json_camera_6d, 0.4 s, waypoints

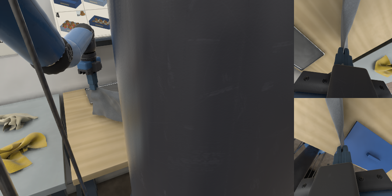R -6 -11 756, 5 88 47, 42 -44 79, 2. L -231 -49 854, 5 88 47, -42 44 -79, 2. Base. Camera 500, -5 -88 -47
{"right": {"position": [-0.006, -0.011, 0.756], "rotation": [-0.906, -0.155, 0.395, 0.421, -0.445, 0.791], "gripper": 0.002}, "left": {"position": [-0.231, -0.049, 0.854], "rotation": [0.905, 0.161, -0.393, -0.422, 0.442, -0.791], "gripper": 0.002}, "base": [0.000, 0.000, 0.000]}

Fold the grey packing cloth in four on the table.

{"right": {"position": [-0.001, 0.009, 0.719], "rotation": [-0.751, -0.275, 0.601, 0.659, -0.379, 0.650], "gripper": 0.000}, "left": {"position": [-0.188, -0.060, 0.869], "rotation": [0.747, 0.279, -0.604, -0.663, 0.381, -0.644], "gripper": 0.000}, "base": [0.000, 0.000, 0.000]}
